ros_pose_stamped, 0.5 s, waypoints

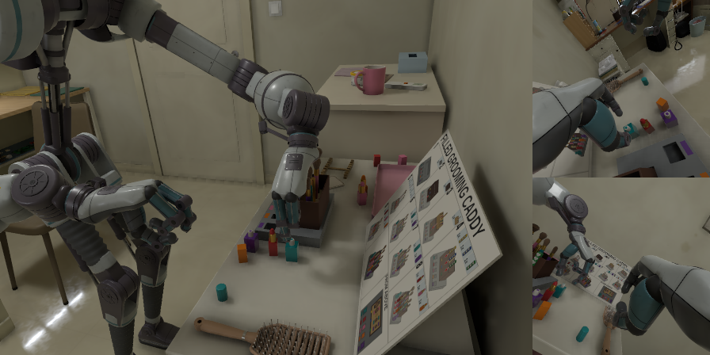R 529 -342 161, 66 6 -75, 74 6 67, 10, tips 24 37 134, 26 80 135, 9 54 93. L 676 -160 88, 0 -1 -100, -7 100 -1, 24, tips 21 -27 153, 22 -89 155, 9 -54 93. Base. Camera 864 -794 528, -31 84 -44, 95 31 -7
right_pose: {position: {x: 0.5291, y: -0.3416, z: 0.1615}, orientation: {x: 0.632, y: 0.689, z: 0.264, w: 0.239}}
right_gripper: {position: 0.0098}
right_thumb: {thumb_x: 0.0244, thumb_y: 0.0368, thumb_z: 0.1336}
right_index: {index_x: 0.0261, index_y: 0.0796, index_z: 0.1355}
right_middle: {middle_x: 0.0086, middle_y: 0.0543, middle_z: 0.0930}
left_pose: {position: {x: 0.6762, y: -0.1597, z: 0.0883}, orientation: {x: 0.036, y: -0.999, z: 0.004, w: 0.002}}
left_gripper: {position: 0.0244}
left_thumb: {thumb_x: 0.0212, thumb_y: -0.0268, thumb_z: 0.1531}
left_index: {index_x: 0.0224, index_y: -0.0889, index_z: 0.1547}
left_middle: {middle_x: 0.0087, middle_y: -0.0543, middle_z: 0.0926}
base: {forward: 0.0000, left: 0.0000, turn_left: 0.000}

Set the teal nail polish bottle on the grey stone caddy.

right_pose: {position: {x: 0.5288, y: -0.3414, z: 0.1616}, orientation: {x: 0.631, y: 0.689, z: 0.265, w: 0.239}}
right_gripper: {position: 0.0100}
right_thumb: {thumb_x: 0.0245, thumb_y: 0.0361, thumb_z: 0.1337}
right_middle: {middle_x: 0.0083, middle_y: 0.0544, middle_z: 0.0933}
left_pose: {position: {x: 0.6797, y: -0.1605, z: 0.0417}, orientation: {x: 0.038, y: -0.999, z: 0.001, w: 0.001}}
left_gripper: {position: 0.0246}
left_thumb: {thumb_x: 0.0214, thumb_y: -0.0270, thumb_z: 0.1531}
left_index: {index_x: 0.0223, index_y: -0.0890, index_z: 0.1547}
left_middle: {middle_x: 0.0087, middle_y: -0.0542, middle_z: 0.0926}
base: {forward: 0.0001, left: 0.0002, turn_left: 0.000}
